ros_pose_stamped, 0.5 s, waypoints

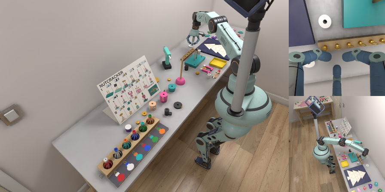R 527 -412 85, 1 12 -99, 55 83 11, 25, tips 0 -21 133, 18 10 133, -18 10 133. Base. Camera -180 1039 970, 49 -52 -70, -76 -64 -6
pose: {position: {x: 0.5267, y: -0.4121, z: 0.0847}, orientation: {x: -0.288, y: -0.956, z: -0.059, w: 0.013}}
gripper: {position: 0.0250}
thumb: {thumb_x: 0.0000, thumb_y: -0.0208, thumb_z: 0.1325}
index: {index_x: 0.0176, index_y: 0.0105, index_z: 0.1327}
middle: {middle_x: -0.0175, middle_y: 0.0103, middle_z: 0.1329}
base: {forward: 0.0000, left: 0.0000, turn_left: 0.000}

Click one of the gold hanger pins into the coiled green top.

pose: {position: {x: 0.5245, y: -0.4370, z: 0.0809}, orientation: {x: -0.250, y: -0.968, z: -0.002, w: 0.001}}
gripper: {position: 0.0247}
thumb: {thumb_x: 0.0000, thumb_y: -0.0206, thumb_z: 0.1320}
index: {index_x: 0.0181, index_y: 0.0099, index_z: 0.1325}
middle: {middle_x: -0.0177, middle_y: 0.0102, middle_z: 0.1333}
base: {forward: -0.0001, left: 0.0002, turn_left: 0.000}
